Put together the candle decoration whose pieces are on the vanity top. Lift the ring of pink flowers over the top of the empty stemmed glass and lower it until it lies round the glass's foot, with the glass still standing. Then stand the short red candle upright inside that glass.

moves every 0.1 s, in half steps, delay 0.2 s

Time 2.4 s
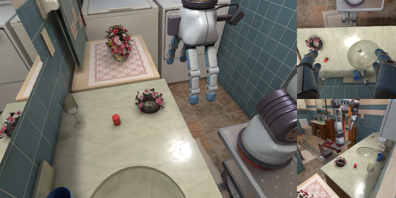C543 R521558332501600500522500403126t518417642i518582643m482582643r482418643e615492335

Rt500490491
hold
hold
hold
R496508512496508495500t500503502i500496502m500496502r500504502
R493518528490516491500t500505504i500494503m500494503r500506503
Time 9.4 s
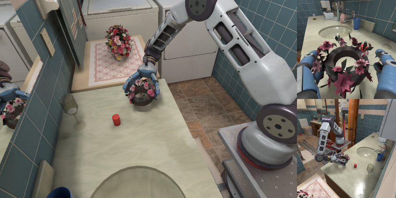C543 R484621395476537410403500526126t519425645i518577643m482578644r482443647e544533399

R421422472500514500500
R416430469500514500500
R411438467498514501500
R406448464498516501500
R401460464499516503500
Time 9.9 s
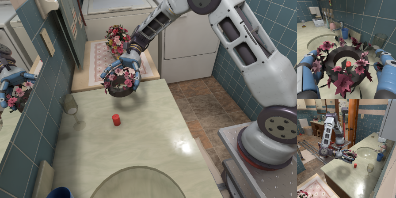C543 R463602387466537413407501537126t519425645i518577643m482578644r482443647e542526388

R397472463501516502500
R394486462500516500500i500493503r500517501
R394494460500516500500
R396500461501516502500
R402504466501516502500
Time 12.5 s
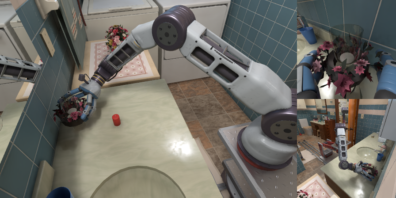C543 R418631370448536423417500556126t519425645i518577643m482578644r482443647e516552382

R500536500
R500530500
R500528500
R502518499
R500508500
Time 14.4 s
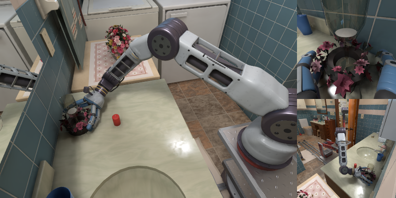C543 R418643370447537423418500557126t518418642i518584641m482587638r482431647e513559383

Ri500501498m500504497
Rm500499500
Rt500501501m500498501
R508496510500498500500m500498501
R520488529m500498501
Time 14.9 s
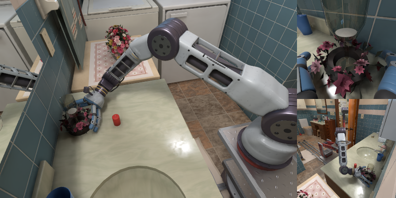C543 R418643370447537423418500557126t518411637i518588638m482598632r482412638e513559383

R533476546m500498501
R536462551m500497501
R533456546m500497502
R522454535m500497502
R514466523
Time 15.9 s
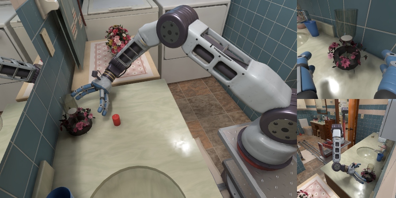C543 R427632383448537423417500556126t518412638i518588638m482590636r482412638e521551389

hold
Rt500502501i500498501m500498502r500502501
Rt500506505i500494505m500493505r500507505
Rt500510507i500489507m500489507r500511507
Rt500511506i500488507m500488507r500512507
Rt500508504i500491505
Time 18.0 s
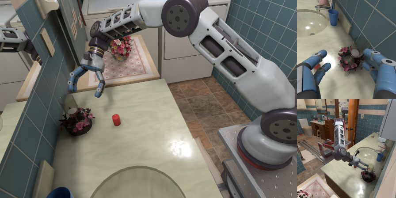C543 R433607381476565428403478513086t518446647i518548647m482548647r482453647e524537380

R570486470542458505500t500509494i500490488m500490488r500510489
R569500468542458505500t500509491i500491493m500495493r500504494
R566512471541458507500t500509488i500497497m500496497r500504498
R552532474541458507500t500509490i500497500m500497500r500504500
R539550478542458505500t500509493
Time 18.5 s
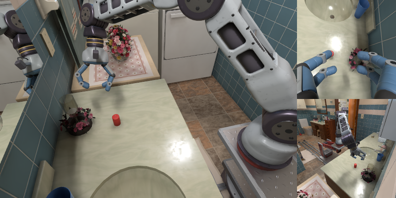C543 R449602374495588453409477465051t518462639i518529631m482530630r482469631e535518364

R522566484542460505500t500502503i500496499m500497499r500503499
R515574489540462505500t500495504i500499500m500499500r500501500
R510570492535466505500t500498498
R508560493529470505500t500503495
R505542496522478503500t500505496i500501500
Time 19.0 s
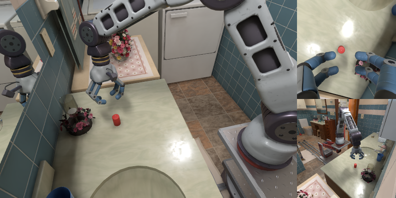C543 R457617371501599486429491430043t518467635i518526630m482527630r482473630e537513354

R503528497516486503500
R501516497t500502500
R502506499503498501500
Rt500501500
hold
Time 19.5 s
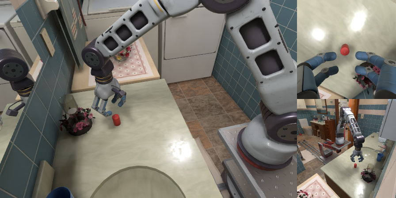C543 R458625370500600500440500420039t518472631i518527631m482527630r482473631e537513351

hold
hold
hold
R502500499
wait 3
R503524501
R505548503
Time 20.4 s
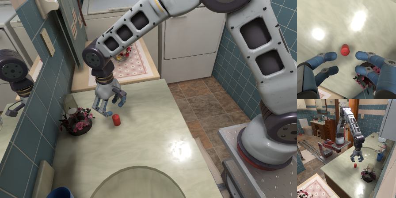C543 R459625370500600500440500420038t518473630i518527631m482527630r482473631e537513351

R505558503
R504550501t500502500i500498500m500498500r500502500
R503544501t500505500i500495500m500495500r500505500
R503534501r500505500
R500520500i500495500m500495500r500505500
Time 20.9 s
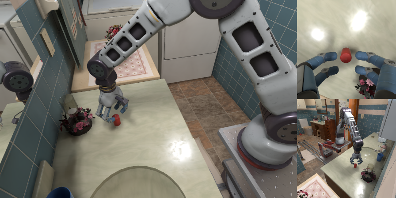C543 R460637371500600500440500420034t518475630i518525631m482525630r482475631e532517352

Rt500502500i500495500m500495500r500505500
Rt500502500i500495500m500495500r500505500
Rt500503500i500495500m500495500r500505500
Rt500504500i500495500m500495500r500505500
Rt500504500i500495500m500495500r500505500
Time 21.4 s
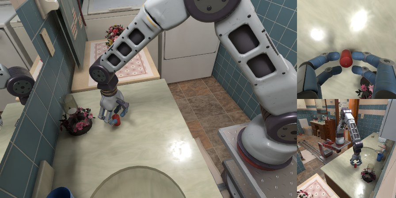C543 R460640371500600500440500420022t518479631i518518631m482518630r482483631e531518352

Rt500504500i500495500m500495500r500505500
Rt500504500i500495500m500495500r500505500
Rt500504500i500495500m500495500r500505500
Rt500504500i500495500m500495500r500500499
Rt500504500i500495500m500495500
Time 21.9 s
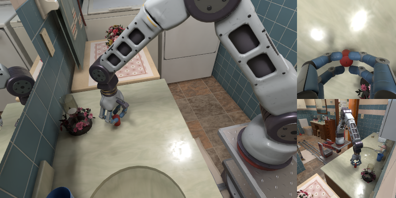C543 R460640371500600500440500420009t518486631i518511630m482511631r482488632e531518352

Rt500504500i500495501m500495500
Rt500505500m500495499
R500500500t500504500i500497500
R500496500t500504500
R500488500t500504500
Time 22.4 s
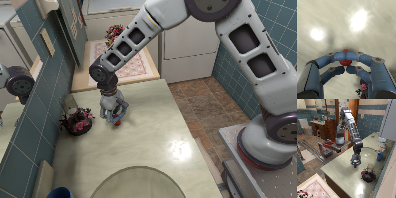C543 R460639371500600500440500420000t518492631i518505631m482505631r482488630e531518352

R500480500t500501499i500496498m500497499r500503499
R500480500t500503497i500492495m500494496r500507497
Rt500505496i500490494m500492495r500509496
hold
hold
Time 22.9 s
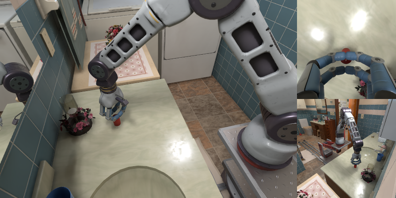C543 R460636371499600500440500420000t518493630i518504630m482502629r482491629e533516352

Rt500503497i500494496m500496497r500505497
Rt500496499i500504499m500505500r500498500
Rt500487500i500516500m500517501r500489501
Rt500484502i500519501m500520502r500486502
Rm500515501r500489501
Rt500496500i500507500
hold
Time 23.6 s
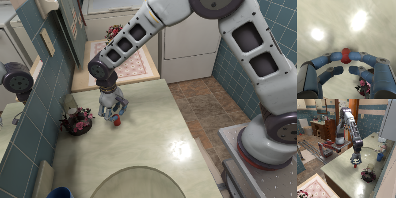C543 R460636371500600500440500420019t518481631i518516630m482516630r482482630e533516352

hold
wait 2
R500508500499500498500
R500522500
R500530500
R500526500
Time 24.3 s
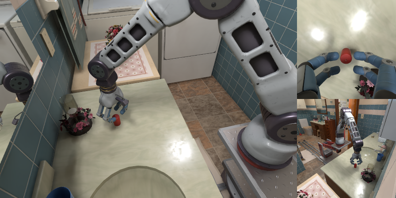C543 R460636371500600500440500420030t518477631i518523630m482523630r482477631e533517352

R500516500
R500508500
hold
Rt500503500i500498500m500498500r500502500
Rt500506500i500495500m500495500r500505500
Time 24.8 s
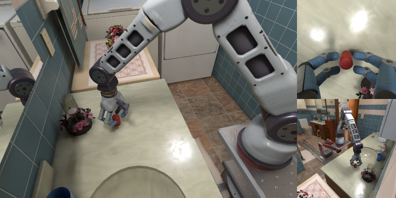C543 R460642371500600500440500420030t518477631i518523630m482523630r482477631e530519353

hold
Ri500495500m500495500r500505500
Rt500502500i500495500m500495500r500505500
Rt500502500i500495500m500495500r500505500
Rt500503500i500495500m500495500r500505500
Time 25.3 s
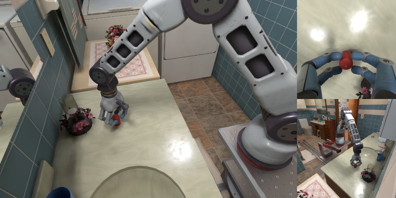C543 R460642371500600500440500420018t518483631i518517630m482517630r482482631e530519353

Rt500503500i500495500m500495500r500505500
Rt500504500i500498500m500498500r500500499
Rt500499499r500501499
Rt500501498i500496497m500496497r500505497
Rt500502497i500494496m500494496r500508496
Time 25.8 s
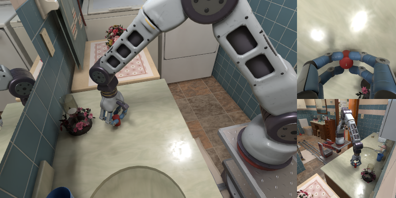C543 R460642371500600500440500420010t518486631i518513631m482513631r482486631e530519353

Rt500503498i500494497r500507497
Rt500503499
Rm500494497r500507497
hold
hold
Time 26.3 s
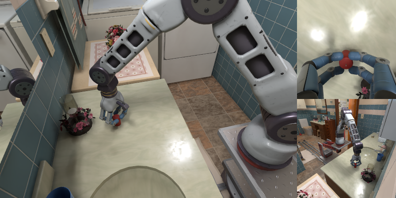C543 R460642371500600500440500420010t519486630i518512630m482512630r482487631e530519353

Rr500508497
hold
hold
R498476501
R496450499
R483426499
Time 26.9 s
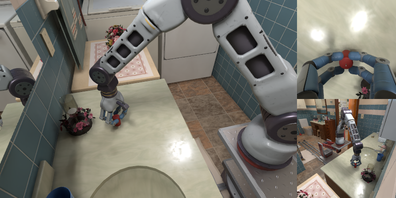C543 R460640371501600500440500420010t519487630i518512630m482512630r482487631e531518353

R470418498
R457410498
R452406495
R448408496
R446410497t500504499i500492497m500493497r500509496
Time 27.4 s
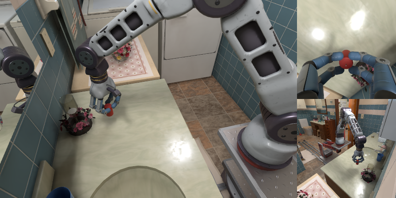C543 R453622370500600500440500420010t519487630i518512630m482512630r482487631e534515351

R440418497t500504498i500492496m500492496r500509495
R433426495t500505498i500491496m500491496r500510495
R424444494t500505497i500491495
R418456494i500490495
R414474495m500491495r500511494
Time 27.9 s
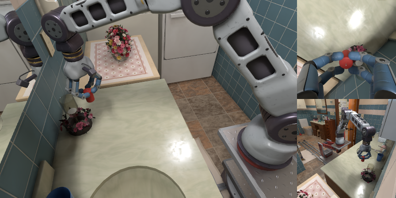C543 R436599369500600500440500420009t519487630i518512631m482511631r482487631e527522350

R416486495
R431498496
R448504497
R472504499
Rt500504498i500493496m500494496r500508496
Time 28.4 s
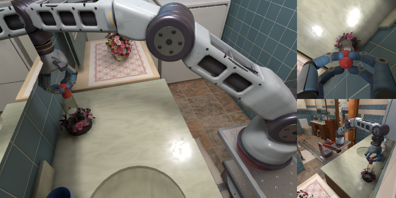C543 R417595368501600500440500420009t519487630i518512631m482511631r482487631e509544351

hold
hold
R501516504m500494497
R503532508
R503542508
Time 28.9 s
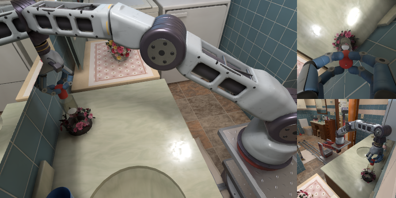C543 R416597368500600500440500420009t519487630i518512631m482511631r482487631e508546352

R501542502
R500536500
R500528500
R500522500
R500520500
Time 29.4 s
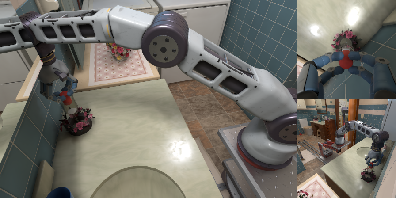C543 R416606369500600500440500420009t519487630i518512631m482511631r482487631e509544352

R500512500
hold
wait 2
Rt500501499i500496498m500497498r500504497
Rt500496500i500504499m500504499r500497499
Rt500492502i500508500m500509500r500493500
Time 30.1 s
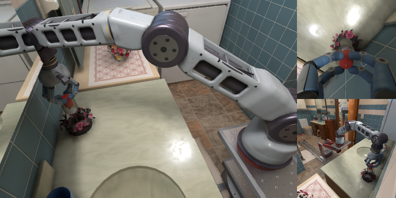C543 R416609369500600500440500420009t519487630i518512631m482511631r482487631e509544352

Rt500492501i500509500m500510500r500492500
hold
Rm500503500
Rt500500499i500501500r500499500
R500496500
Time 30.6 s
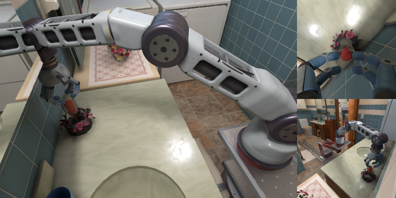C543 R416609369500600500440500420027t519478631i518521631m482521630r482479631e509544352

R502478499
R506456500
R520440504
R537436509t500498500i500502500m500502500r500498500
R555436513t500495500i500505500m500505500r500495500
R566442515t500492501i500508500m500508500r500492500
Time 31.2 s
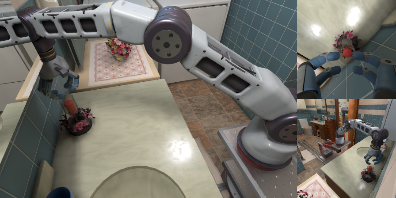C543 R420598370500600500440500420027t519478630i518522631m482521630r482478631e513538352

R573444517t500490502i500510502m500510502r500490502
R571448516t500489507i500511507m500511507r500489507
R557456512t500490510i500512511m500512511r500488511
R541470509t499490512i500510512m500512513r500493511
R521484506t499490509i500511509m500511509r500489509
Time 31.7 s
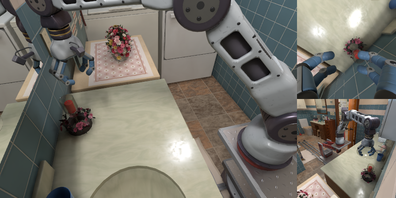C543 R437584373500600500440500420058t519463638i518537638m482537637r482463638e529520352

Rt500492505m500507505
hold
hold
hold
hold
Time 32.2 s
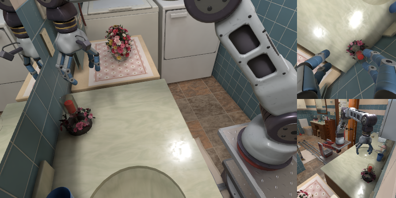C543 R440582374500600500440500420080t519452647i518548647m482548647r482452647e531518352

hold
hold
hold
hold
hold
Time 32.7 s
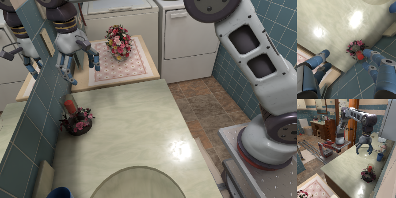C543 R440582374500600500440500420080t519452647i518548647m482548647r482452647e531518352

hold
hold
hold
hold
hold
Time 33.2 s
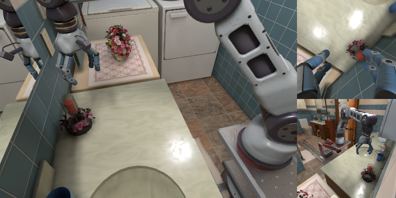C543 R440582374500600500440500420080t519452647i518548647m482548647r482452647e531518352

done
